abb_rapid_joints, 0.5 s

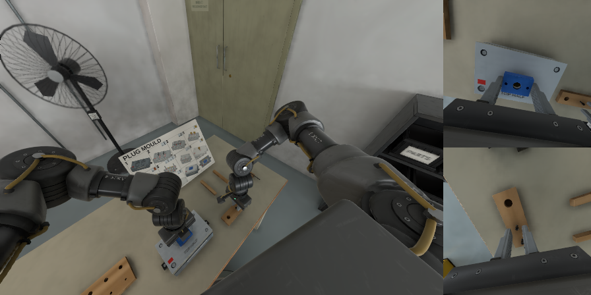R joints 82 33 -124 119 -58 -24 -113, 374 -243 51, 0 0 -100, 97 24 0, 22. L joints 86 -4 -115 113 -68 -13 46, 346 14 106, 0 0 -100, 34 -94 0, 57. Torso joints 833. Base. Camera 124 -38 733, 65 -33 -69, -45 -89 0
T_ROB_R: MoveAbsJ [81.7,33.4,-123.7,119.3,-58.3,-24.1,-112.5], vmax, fine, tool0;
T_ROB_R: g_MoveTo 21.8;
T_ROB_L: MoveAbsJ [86.4,-4.0,-115.2,113.1,-68.3,-13.0,45.5], vmax, fine, tool0;
T_ROB_L: g_MoveTo 57.3;
Set_torso [832.7];
Set_base [0.0,0.0,0.0];

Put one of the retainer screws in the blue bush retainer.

T_ROB_R: MoveAbsJ [80.6,33.1,-123.8,118.1,-57.7,-24.6,-113.5], vmax, fine, tool0;
T_ROB_L: MoveAbsJ [85.5,-4.1,-115.8,112.2,-67.9,-13.7,44.5], vmax, fine, tool0;
T_ROB_L: g_MoveTo 47.4;
